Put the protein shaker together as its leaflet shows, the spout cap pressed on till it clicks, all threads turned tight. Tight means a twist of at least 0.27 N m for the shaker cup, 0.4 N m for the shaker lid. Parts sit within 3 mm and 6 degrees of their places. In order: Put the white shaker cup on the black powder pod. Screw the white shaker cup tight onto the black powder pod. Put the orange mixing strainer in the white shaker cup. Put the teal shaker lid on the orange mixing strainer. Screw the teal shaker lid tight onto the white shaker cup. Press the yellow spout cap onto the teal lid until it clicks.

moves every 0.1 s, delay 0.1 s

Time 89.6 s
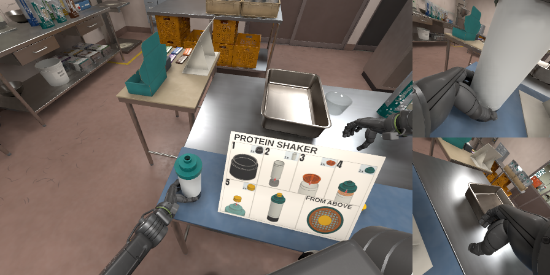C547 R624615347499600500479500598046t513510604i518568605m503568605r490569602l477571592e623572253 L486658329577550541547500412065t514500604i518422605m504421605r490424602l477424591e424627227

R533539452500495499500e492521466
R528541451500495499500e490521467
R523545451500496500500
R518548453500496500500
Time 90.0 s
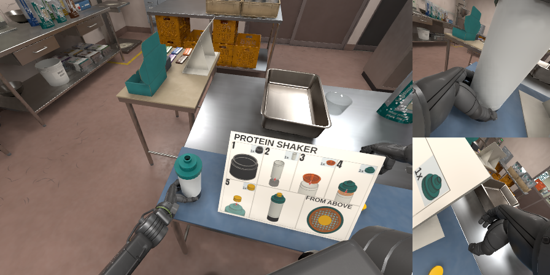C547 R635628331500600500473500596046t513510604i518568605m503568605r490569602l477571592e621578241 L486658329577550541547500412065t514500604i518422605m504421605r490424602l477424591e424627228

R513550459
R509550466499498500500
R505546476499498499500
R502538485
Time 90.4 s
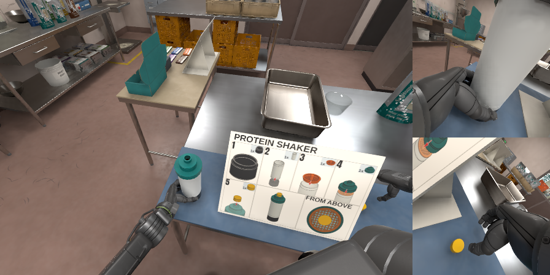C547 R640645318500600500470500595046t513510604i518568605m503568605r490569602l477571592e616585233 L486658329577550541547500412065t514500604i518422605m504421605r490424602l477424591e424627228

R500524493 Lt497463495
R499511497500500500500
R499503499
hold
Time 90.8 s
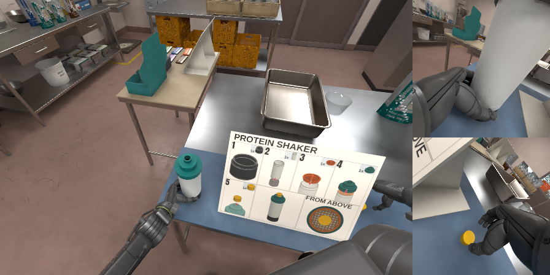C547 R640653316500600500469500595046t513510604i518568605m503568605r490569602l477571592e614589233 L486658329577550541547500412065t514500604i518422605m504421605r490424602l477424591e424627228

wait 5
R499499499
R498499499
hold
hold
hold
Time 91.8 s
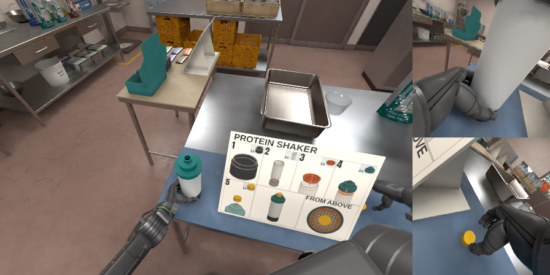C547 R640653316500600500469500595046t513510604i518568605m503568605r490569602l477571592e614589233 L486658329577550541547500412065t514500604i518422605m504421605r490424602l477424591e424627228

R499507499
R498515498
R498521498
R498521499t500503500i500497500m500498500r500497500l500497500
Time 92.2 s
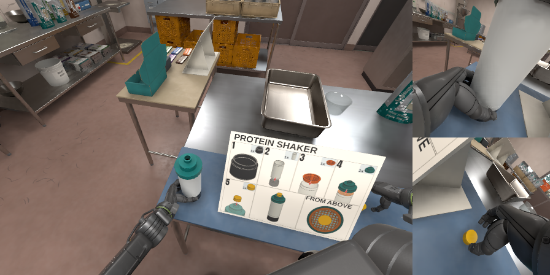C547 R640656315500600500469500595046t513510604i518568605m503568605r490569602l477571592e614590233 L486658329577550541547500412065t514500604i518422605m504421605r490424602l477424591e424627228

R499517499t500505500i500495500m500496500r500495500l500495500
R499513500t500505500i500495500m500496500r500495500l500495500
R499508499t500504500i500495500m500496500r500495500l500495500
R499505500t500504500i500495500m500496500r500495500l500495500
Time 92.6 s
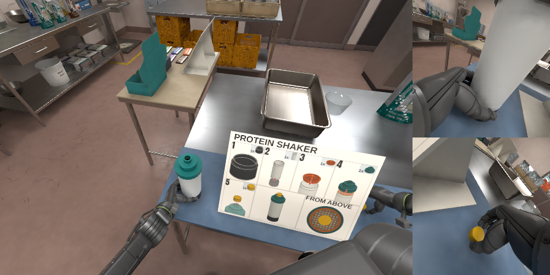C547 R639662315500600500469500595037t513515604i518564605m503565605r490564602l477566592e613593235 L486658329577550541547500412065t513500604i518422605m504421605r490424602l477424591e424627228

Rt500504500i500495500m500496500r500495500l500495500
R500501500t500504500i500495500m500496500r500495500l500495500
Rt500504500i500495500m500496500r500495500l500495500
R499499499t500499500i500501500m500496500r500495500l500495500
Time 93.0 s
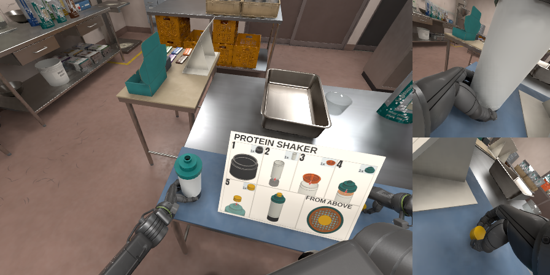C547 R639663315500600500469500595029t513518605i518559605m503560605r490558602l477560592e612594235 L486658329577550541547500412065t513500604i518422605m504421605r490424602l477424591e424627228

R499495499i500501500m500496501r500495500l500495500
R499491499t500504499i500497499m500501500l500497500
R500483500t500512498i500493499m500500499e502495496
R499477500t500513498i500493499
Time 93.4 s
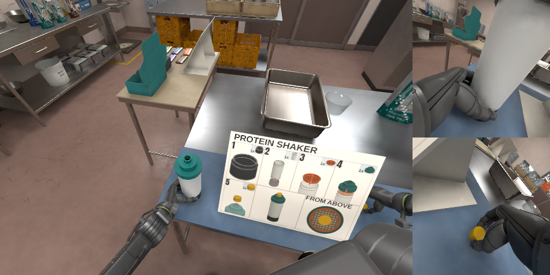C547 R639661315500600500469500595028t513518604i518558605m503559606r490553602l477555592e613593235 L486658329577550541547500412065t513500604i518422605m504421605r490424602l477424591e424627228

R499481500t501510498i500494499m500498499
Rt501510498i499493498m500496499
Rt502511497i499492498m500495499
hold
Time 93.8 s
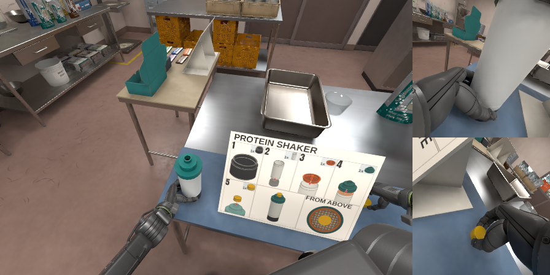C547 R639656315500600500469500595026t512520604i518558605m503559605r490553602l477555592e613591233 L486658329577550541547500412065t514500604i518422605m504421605r490423602l477424591e424627228

hold
R499485500500498500500
R499470502500496500500
R499453507500494500500
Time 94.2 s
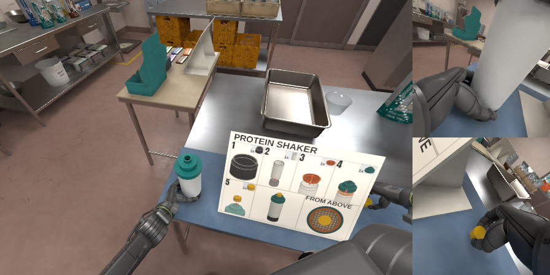C547 R639654315500600500468500595025t513520604i518558605m503559605r490553602l477555592e614591233 L486658329577550541547500412065t513500604i518422605m504421605r490423602l477424591e424627228

R497443513500493500500t500512497i500492498
R495437520500492500500t500514497i500491498
R491435526500491500500t501516496i500490497m501495498e513477518
R486436531500490500500e512480524
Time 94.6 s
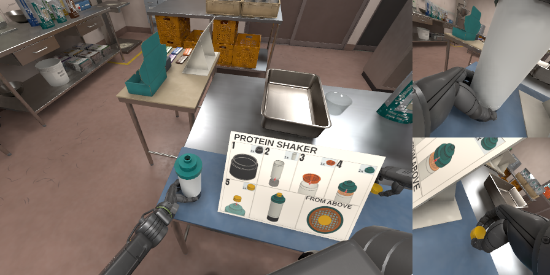C547 R639635320500600500461500592025t513520604i518557605m503559605r490553602l477555592e617583233 L486658329577550541547500412065t513500604i518422605m504421605r490423602l477424591e424627228

R481439534500490500500t501517495i499488497m501493498r500499500l500499500
R475442536500489500500i499489497e512473531
R469446536500489500500e511470531
R461451535500489500500t501512497i499492498m500495498e509471531
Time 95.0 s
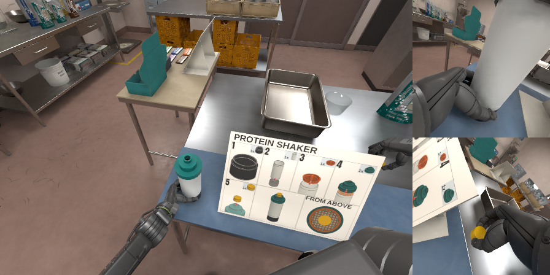C547 R633616331500600500450500587024t512521604i518557605m504559605r490552602l477554592e621576242 L486658329577550541547500412065t513500604i518422605m504421605r490423602l477424591e424627228

R454455533500489500500e507470531
R448459530500490501500
R443464526500490501500t502512497m500495499
R438469520500490501500t502513497
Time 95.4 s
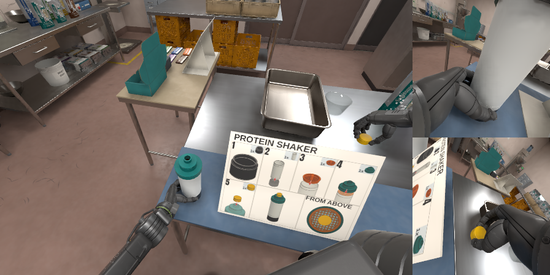C547 R618601342500600500440500580025t512520604i518557605m503559605r490552602l477554592e624566252 L486658329577550541547500412065t513500604i518422605m504421605r490424602l477424591e424627228

R435473516500490500500t502512497
R432477511500490500500t502514497i499491498
R430480508501490500500t502516496i499490497m500494498
R429483503501490501500t501518495i499489497
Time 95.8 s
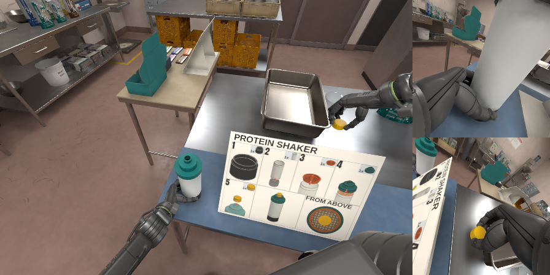C547 R597592348501600500431501573025t513520604i518557605m503558605r490552602l477554592e624561260 L486658329577550541547500412065t513500604i518422605m504421605r490424602l477424591e424627228

R429486500500491501500
R428489497500491501500m501494498
R428492495500492501500
R428493492500491501500
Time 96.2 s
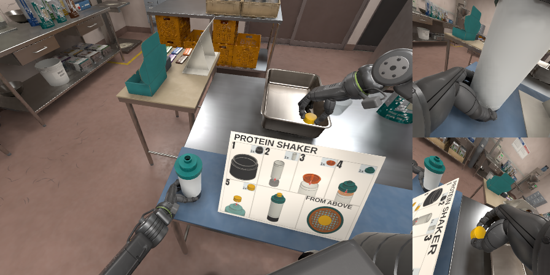C547 R573588349501600500424501565024t513521604i517557605m503558605r490552602l477554592e623557268 L486658329577550541547500412065t513500604i518422605m504421605r490424602l477424591e424627228

R427495490500491501500
R428497488500491501500
R428499486500492501500
R429502485500492501500e480485538 Le500500500
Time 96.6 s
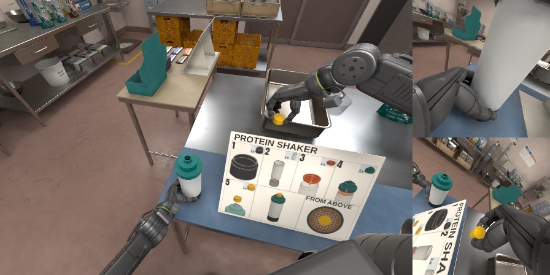C547 R550586346501600500418501557024t513520604i517557605m503558605r490552602l477554592e620553279 L486658329577550541547500412065t513500604i518422605m504421605r490424602l477424591e424627227

R429503483501491501500
R429505482501491500500
R430506481500491500500
R430509480500490501500
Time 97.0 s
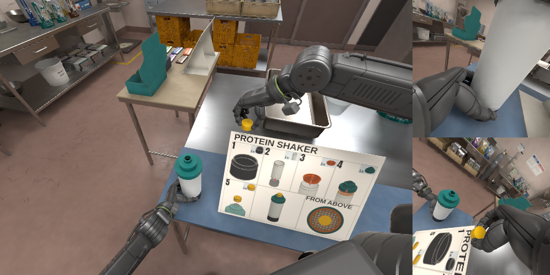C547 R526588341501600500413501549024t513520604i517557605m503558605r490552602l477554592e612548292 L486658329577550541547500412065t514500604i518422605m504421605r490424602l477424591e424626228

R431512479500490501500
R432516478500489501500e453490542
R435519478500488501500e450492539
R443523480500487501500
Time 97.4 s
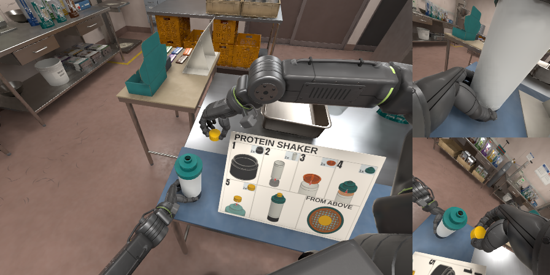C547 R504592335501600500408501538024t513520604i517557605m503558605r490552602l477554592e599544307 L486658329577550541547500412065t514500604i518422605m504421605r490424602l477424591e424626227

R453525483500487501500
R467526487501489501500
R480524492501491501500
R490517496501494501500
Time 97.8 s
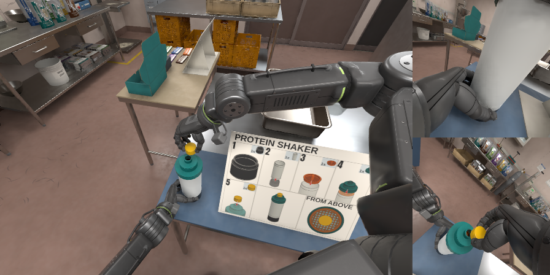C547 R489600329501600500403501525024t513520604i517557605m503558605r490552602l477554592e586544317 L487658329577550540547500412065t514500604i518422605m504421605r490424602l477424591e425626227

Rt500514497i500490498
Rt500511497i500492498m500495498 Lt499463495i498519500
hold
Rt501512497
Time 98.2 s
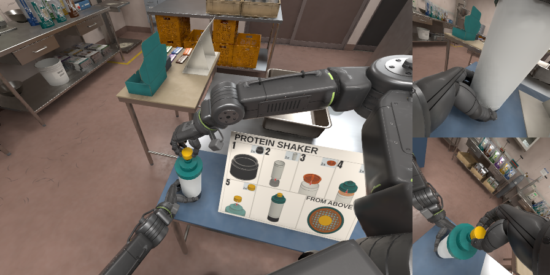C547 R487603329500600500402500521025t513520604i518557605m503558605r490552602l477554592e583546318 L486658329577550540547500412065t514500604i518422605m504421605r490424602l477424591e425626227

hold
hold
R500499498499500503500
R501499497498500505500
R501501497
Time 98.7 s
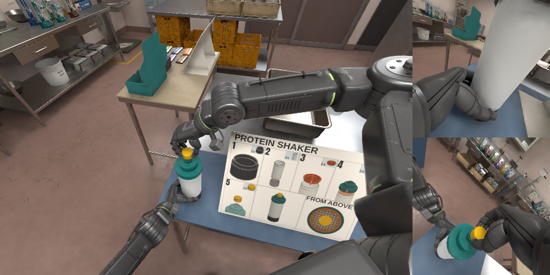C547 R487603329498600500402499521025t513519604i518556605m503558605r490552602l477554592e584546318 L487658329577550541547500412065t514500604i518422605m504421605r490424602l477424591e425626227

R500504498498500502500
R500506499
R499506499
R500505499
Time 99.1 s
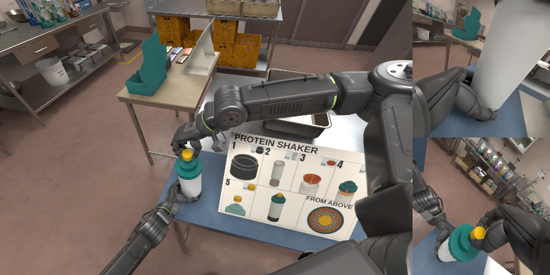C547 R487605329496600498402496521025t513519604i518556605m503558605r490552602l477554592e585548318 L486658329577550541547500412065t514500604i518422605m504421605r490424602l477424591e425626227

R500505499
R500505499
R500505499
hold
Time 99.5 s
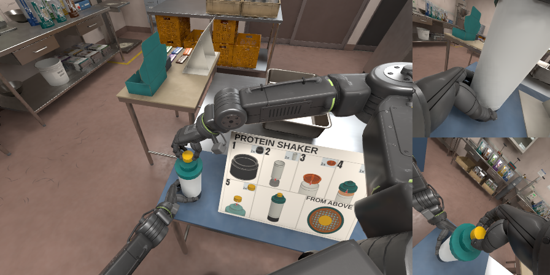C547 R487606328496600498402496521025t513519604i518556605m503558605r490552602l477554592e585549318 L486658329577550541547500412065t514500604i518422605m504421605r490424602l477424591e425626227

R500502499
hold
hold
hold
R500502499t502515497i499491498
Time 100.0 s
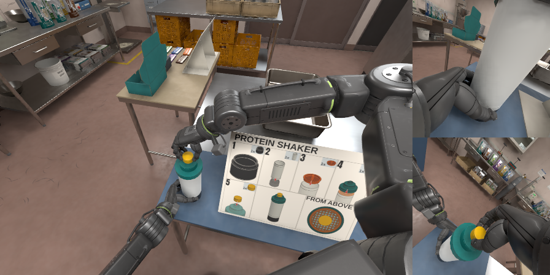C547 R487607328496600498402496521025t513519604i518556605m503558605r490552602l477554592e585549318 L486658329577550541547500412065t514500604i518422605m504421605r490424602l477424591e425626227

R500504499t502520495i499489497m501494498 Lt498463494i499519499
R500505499t502521494i499488497
R499505499t502521494i499487496m501492498l500499500
R499505499
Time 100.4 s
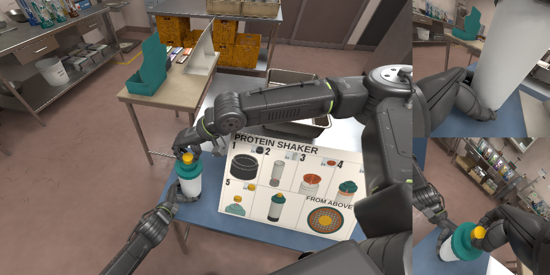C547 R487608328496600498402496521024t513521604i518557606m503558605r490552602l477554592e585550318 L486658329577550541547500412065t514500604i518422605m504421605r490424602l477424591e425626227

R500506499t502522494i499486496
R500507500t502525492i499485495m500491497
R500507500t503528490i500484495
R500506500t503529489i500483494m501490496
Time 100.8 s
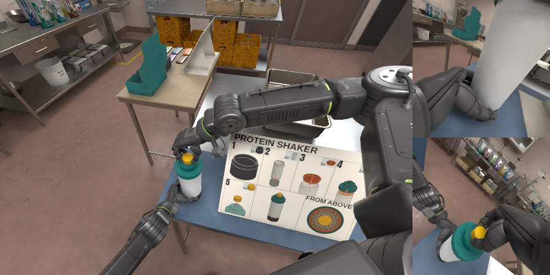C547 R487609329495600498402496521023t513521604i517556605m503558605r490552602l477553592e584550318 L486658329577550541547500412065t514499604i518422605m504421605r490423602l477424591e425627228

R500504500
R500502500
R500500500
R500498499
R500496499e499495500
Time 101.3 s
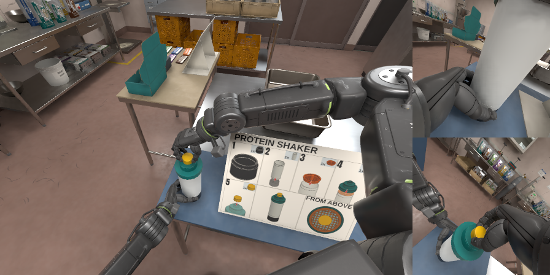C547 R487609329496600498402496521023t514521604i519555605m504558604r490552602l477553592e584550318 L486658329577550541547500412065t514499604i518422605m504421605r490423602l477424591e424626228

hold
Rt500520494i498488497m500492498
Rt501522493i498486496m500491497
Rt501525491i498484495m500490497
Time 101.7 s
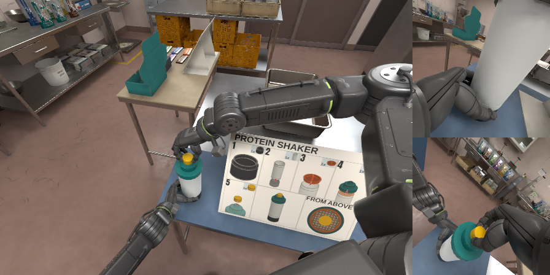C547 R487609328496600498402496521024t513521604i518556606m503558605r490552602l477553592e584549318 L486658329577550541547500412065t514499604i518422605m504421605r490423602l477424591e425626227

Rt502528490i499482494m501489496 Lt497464495i500519500
Ri499483494
R500498499t501515496i500491497m501495498 Lt498481500i500510501m500505500r500503500
R500500499t500499500i499500500m499500500 Lt500500499i499500500m500501500r500501500
Rt500499500i500501500m499501500r500501500l500501500 Lt500501500i499499500m500499500r500499500l500499500
R500499499t500499500i500501500m500502500r500502500l500502500 Lt500501500i499498500m500498500r500498500l500498500
R500498499t500499500i500502500m500502500r500503500l500503500 Lt499501500i500498500m500498500r500497500l500497499
Rt500498500i500502500m500503500r500504500l500504500 Lt499502500i500498500m500497500r500497500l500497499
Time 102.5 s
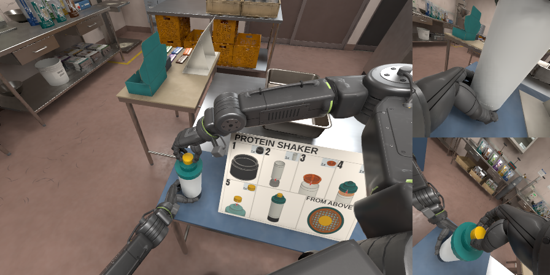C547 R487609328496600498402496521028t513518605i518558606m503560605r490552602l477554592e585549318 L486659329576550541547500412070t514502604i518420605m504419605r490422602l477423591e425627227

R500494499t500492500i500509500m500508500r500509500l500511500 L500498499t499507499i500493499m500492500r500491500l500493497
R500487499t500488500i500513500m500513500r500514500l500518500 Lt499509499i500492499l499490495
R502481499t500486500i500515500m500514500r500519500l499518499 L500497499t499506499r500494500
R508477501t499491500m500508500l501512499 Lm499498500r499496500
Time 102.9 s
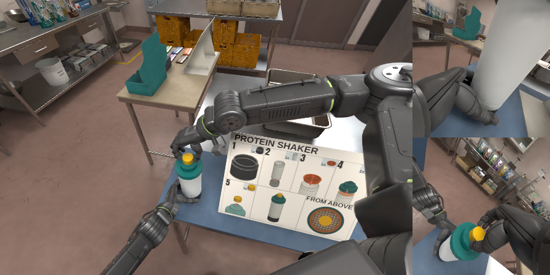C547 R487607328496600498402496521042t513512605i518566606m503568606r490562602l476565592e585549318 L486659329576550541547500412081t513508603i518413605m504412606r490414602l477417588e425627227

R517476504i500504499
R527475507l501500500 L500498499
R534477510r500501500l500501500 L497496498
R538481512l500501500 L492491495
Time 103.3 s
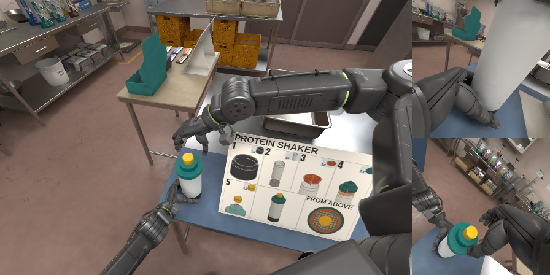C547 R492599330496600498402496521060t512503605i518575605m503576606r490575602l477577591e590546315 L487658329577550541547500412081t513511603i518411604m503411605r489410602l477414587e425626227

R535487511 L483487490
R528493508 L473485484
R519497505 L465486480
L461488478
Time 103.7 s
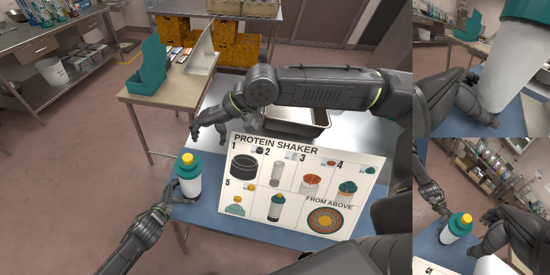C547 R504594334495600498402496521060t512503605i518575605m503576606r490576602l477577591e599547308 L482655326576550541547500412081t512510603i518411604m503410605r489410602l476413586e419625225

L465492480
L471495484
L481498489
L490499494
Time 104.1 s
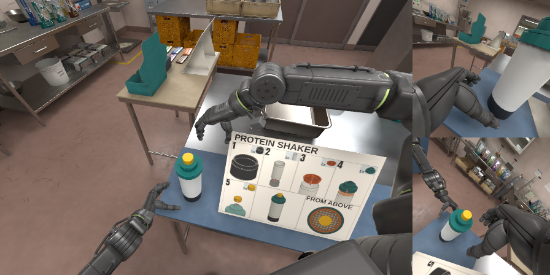C547 R506594335496600498402496521060t512503605i518575605m503576606r490576602l477577591e601547306 L470652320576550541547500412081t512510603i518411604m503410605r489410602l476413586e409620218

hold
hold
hold
hold
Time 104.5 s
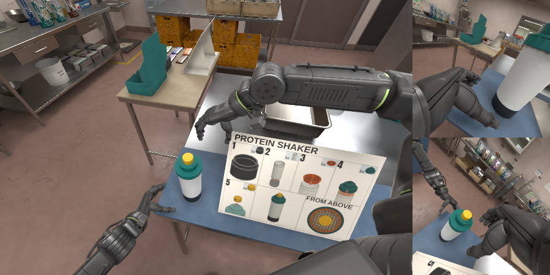C547 R506594335496600498402496521060t512503605i518575605m503576606r490576602l477577591e601547306 L468652319576550541547500412081t512510603i518411604m503410605r489410602l476413586e407619217

hold
hold
hold
hold
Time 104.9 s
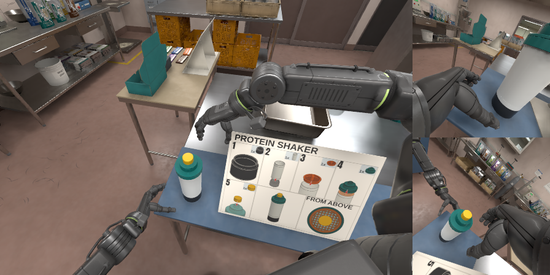C547 R506594335496600498402496521060t512503605i518575605m503576606r490576602l477577591e601547306 L468652319576550541547500412081t512510603i518411604m503410605r489410602l476413586e407619217

hold
hold
hold
hold
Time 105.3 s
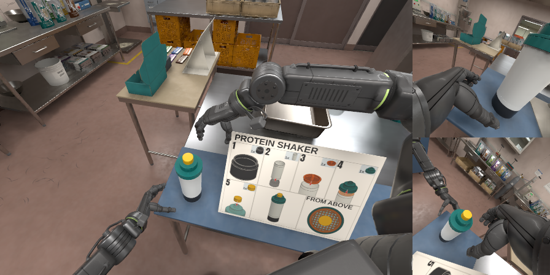C547 R506594335496600498402496521060t512503605i518575605m503576606r490576602l477577591e601547306 L468652319576550541547500412081t512510603i518411604m503410605r489410602l476413586e407619217

done
